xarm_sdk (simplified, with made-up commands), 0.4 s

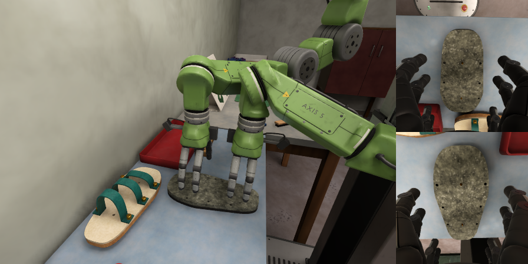R 409 116 862, -2 0 -100, 0 -100 0, 126, tips 18 -72 147, 18 72 147, -18 73 147, -18 -72 146. L 287 117 862, 3 -1 -100, 1 100 -1, 108, tips 19 63 147, 18 -62 147, -18 -62 147, -18 62 147. Base. Camera 285 569 1224, 23 -85 -47, -96 -27 2
right.set_servo_cartesian([408.9, 115.8, 861.6, 179.8, 0.9, -0.1])
right.set_gripper_position(850)
right.move_thumb(18.4, -72.0, 146.5)
right.move_index(18.4, 72.1, 146.7)
right.move_middle(-18.4, 72.6, 146.8)
right.move_ring(-18.4, -72.1, 146.5)
left.set_servo_cartesian([287.0, 117.1, 861.7, -179.6, 1.6, 179.5])
left.set_gripper_position(731)
left.move_thumb(18.6, 62.6, 146.9)
left.move_index(18.4, -61.8, 146.8)
left.move_middle(-18.4, -61.9, 146.7)
left.move_ring(-18.4, 61.9, 147.0)
base.move(0.0, 0.0, 0.0)

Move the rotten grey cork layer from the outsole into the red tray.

right.set_servo_cartesian([406.8, 116.7, 820.1, 179.9, 0.9, -0.2])
right.move_thumb(18.4, -72.1, 146.5)
right.move_index(18.4, 72.4, 146.6)
right.move_middle(-18.4, 72.0, 146.7)
right.move_ring(-18.4, -72.2, 146.4)
left.set_servo_cartesian([288.5, 118.1, 815.1, -179.6, 1.7, 179.5])
left.set_gripper_position(722)
left.move_thumb(18.6, 60.6, 146.9)
left.move_index(18.4, -61.0, 146.8)
left.move_middle(-18.4, -61.1, 146.7)
left.move_ring(-18.4, 61.1, 146.9)
base.move(0.1, -0.2, 0.0)
